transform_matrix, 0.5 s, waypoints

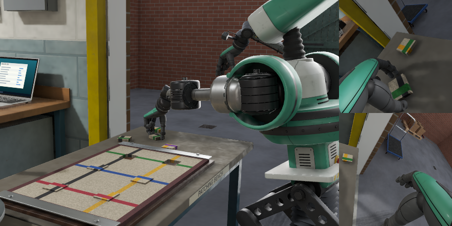R 522 -343 1076, 2 -1 -100, 95 -33 2, 96, tips 15 -12 123, 21 106 124, 4 106 125, -13 107 122, -28 104 102. L 699 -88 819, 1 0 -100, -98 20 -2, 62, tips 15 -8 125, 24 -85 126, 7 -85 126, -10 -40 66, -21 -39 59. Base. Camera -411 1124 1248, 64 -74 -20, -76 -65 2
right matrix: 0.326 0.945 0.015 0.522 0.945 -0.326 -0.010 -0.343 -0.005 0.018 -1.000 1.076; gripper: 0.096; thumb: 0.015 -0.012 0.123; index: 0.021 0.106 0.124; middle: 0.004 0.106 0.125; ring: -0.013 0.107 0.122; little: -0.028 0.104 0.102
left matrix: -0.198 -0.980 0.015 0.699 -0.980 0.198 -0.004 -0.088 0.001 -0.015 -1.000 0.819; gripper: 0.062; thumb: 0.015 -0.008 0.125; index: 0.024 -0.085 0.126; middle: 0.007 -0.085 0.126; ring: -0.010 -0.040 0.066; little: -0.021 -0.039 0.059
base: 0.000 0.000 0.000

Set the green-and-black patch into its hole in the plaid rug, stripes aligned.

right matrix: 0.326 0.945 0.016 0.522 0.945 -0.326 -0.010 -0.342 -0.005 0.018 -1.000 1.076
left matrix: -0.191 -0.982 0.016 0.699 -0.982 0.191 -0.004 -0.088 0.001 -0.016 -1.000 0.812; ring: -0.010 -0.040 0.065
